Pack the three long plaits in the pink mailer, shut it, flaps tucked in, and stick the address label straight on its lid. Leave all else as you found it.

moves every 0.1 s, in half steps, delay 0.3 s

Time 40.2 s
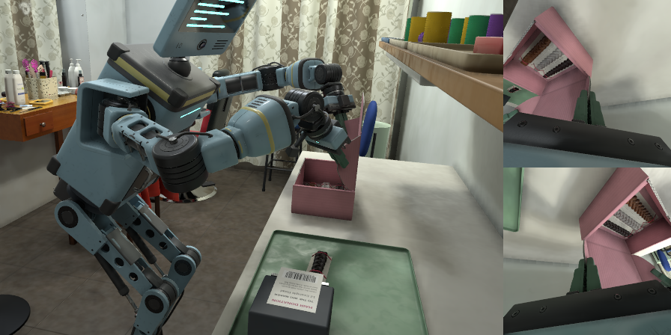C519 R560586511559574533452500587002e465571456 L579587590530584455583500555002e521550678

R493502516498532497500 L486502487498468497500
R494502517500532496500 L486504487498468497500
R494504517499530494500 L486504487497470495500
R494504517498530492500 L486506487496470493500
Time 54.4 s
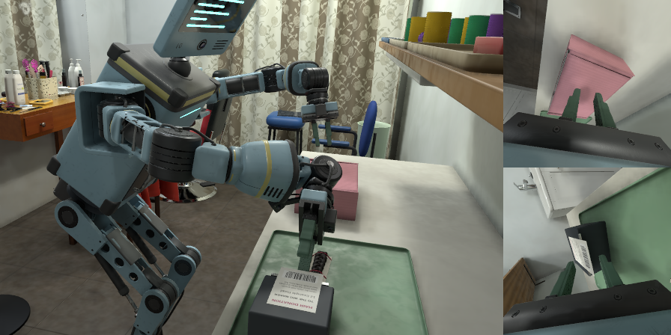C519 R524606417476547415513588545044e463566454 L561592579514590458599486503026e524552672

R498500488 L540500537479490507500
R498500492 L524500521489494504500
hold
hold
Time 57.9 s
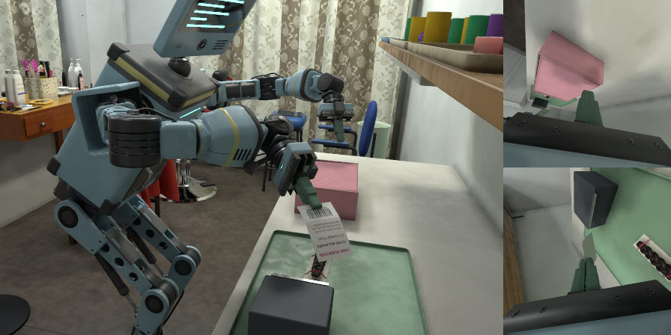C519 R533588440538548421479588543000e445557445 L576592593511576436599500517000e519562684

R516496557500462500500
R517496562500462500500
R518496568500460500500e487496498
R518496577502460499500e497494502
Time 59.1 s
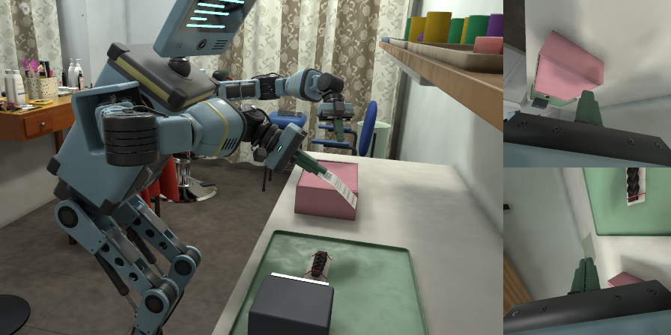C519 R544585488585547475455588513000e446556445 L576592593511576436599500517000e519562684

R519504611500500496500
R519504611500500496500
R519504611497500495500e584498588
R519506611497500495500e578496596
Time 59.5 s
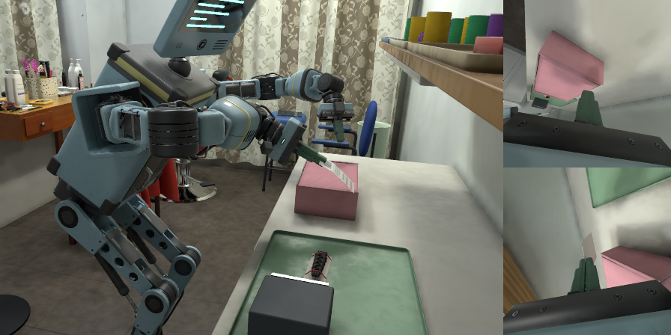C519 R549586512588543480458590510000e465555456 L576592593511576436599500517000e519562684

R519504611499500494500e568504595
R517506599500500496500e554508587
R514504577e538504571
R508500551499500498500e522498547
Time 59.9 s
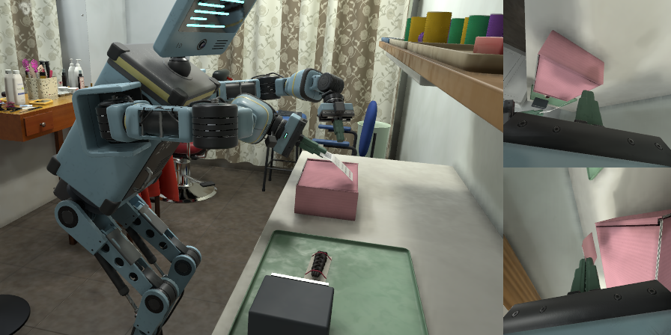C519 R553587536589540479461592509000e483555475 L576592593511576436599500517000e519561684

R503500521e509502520
Re501500502
hold
hold
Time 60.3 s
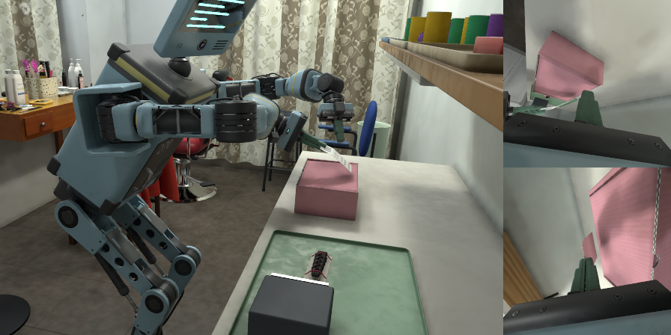C519 R556587553590538478463593509000e492556490 L576592593511576436599500517000e519562684

hold
R498520501
R494538501 L500502496
R489544504 L496506472
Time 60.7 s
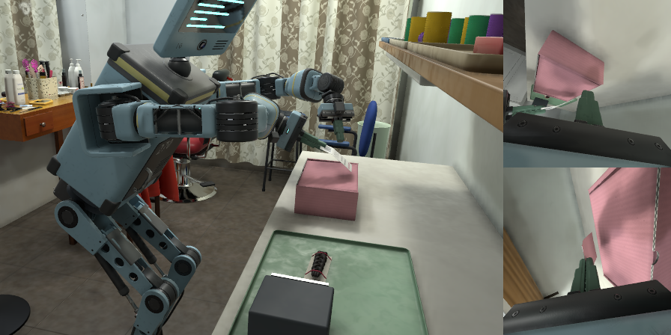C519 R556588554590538478463593509000e492556491 L576592593511576436599500517000e519562684

R484538504 L492512445
R481538504 L489518419e522496450
R483536503 L486520402
R486534503 L486520395
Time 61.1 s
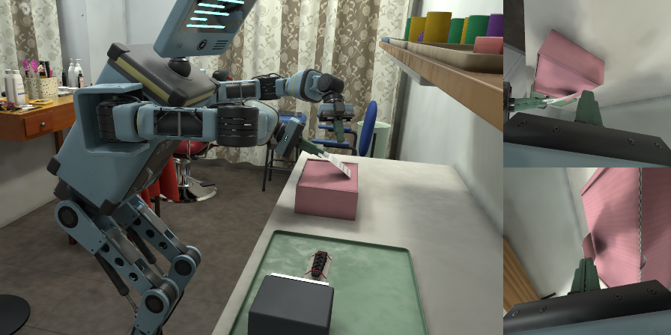C519 R555594554590538478463593509000e493560491 L576592591511576436599500517000e520562682

R489530504 L486522395
R492518502 L487522399e518502423
L487522408e512500429
L491522436e506504450
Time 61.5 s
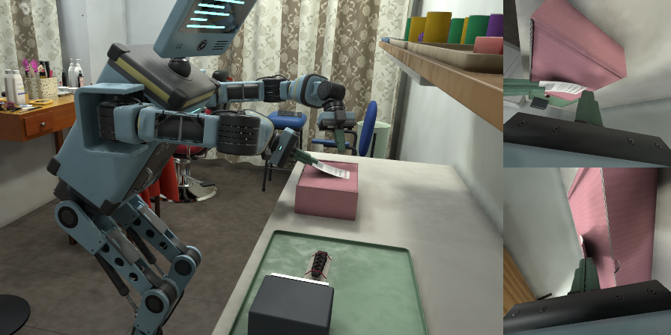C519 R551602555590538478463593509000e494566492 L573597568511576436599500517000e526562665

L495526466
L499530489
L501528497
L501518502
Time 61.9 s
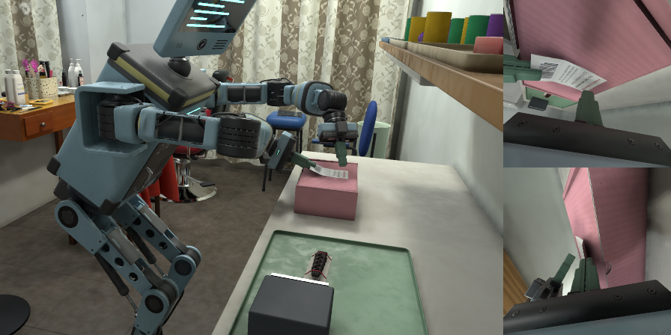C519 R550604555590538479463593509000e493566492 L571601552511576436599500517000e528563654

hold
L500512500
hold
L500510500
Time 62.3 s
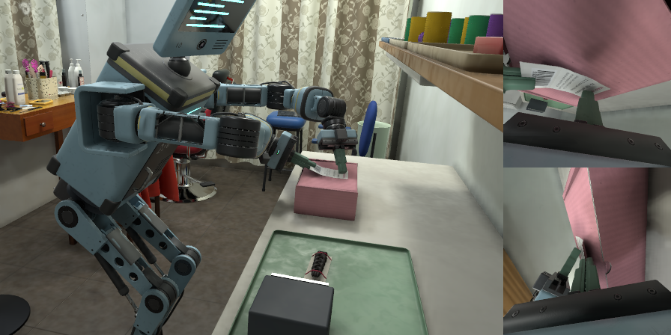C519 R550604555590538478463593509000e493566492 L571605550511576436599500517000e528565653

L495496503
L486484503
L472482507
L461492508
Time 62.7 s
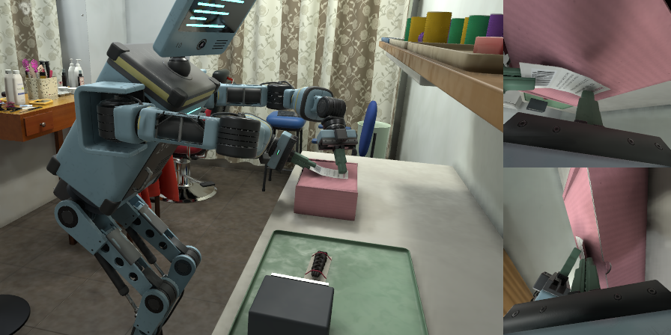C519 R550604555590538478463593509000e493566492 L571605550511576436599500517000e528565653

L464504509e496490525
L473512509
L484520504
R500500500500500500513 L496524500
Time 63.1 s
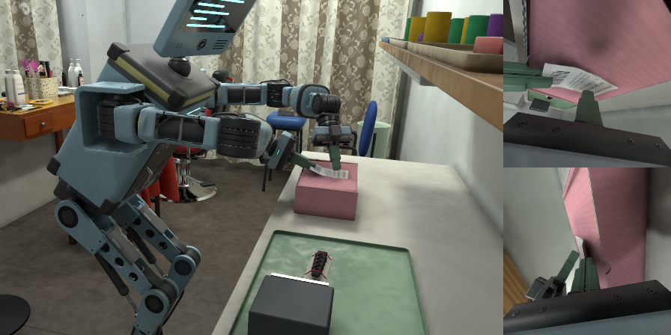C519 R550604555590538478463593509000e493566492 L565603552511576436599500517000e528563657

L500518500
L500518500
L500516500
R500500500
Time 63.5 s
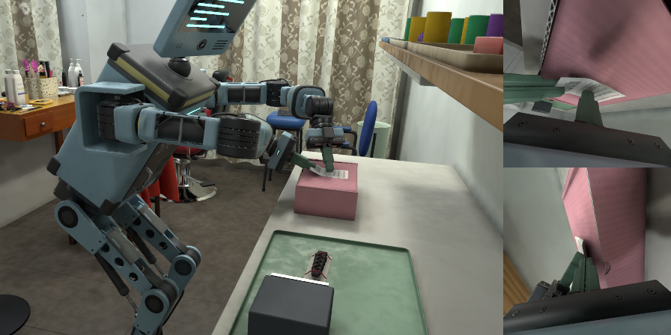C519 R550604555590538478463592509004e493566492 L562605553511576436599499517000e528563659

R497492502
R488482502
R471478502500500500503e499482494
R460478495502500503516e496480489
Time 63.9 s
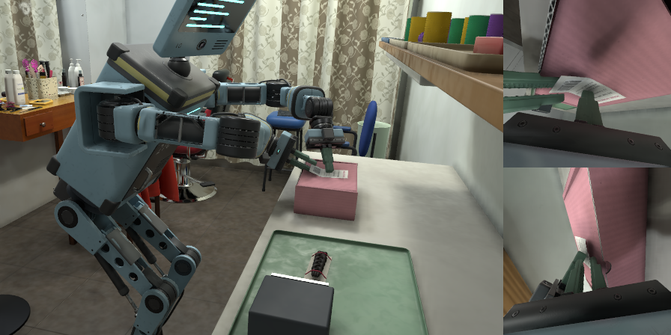C519 R550604555590538479463593509013e493566492 L562606553512575435599499517000e528564660

R459474468503500514500e483476462
R465468439505500525517e466474432 L500512500
R469464421507500528500e451468413 L496498500
R468464415508500530519 L489484501
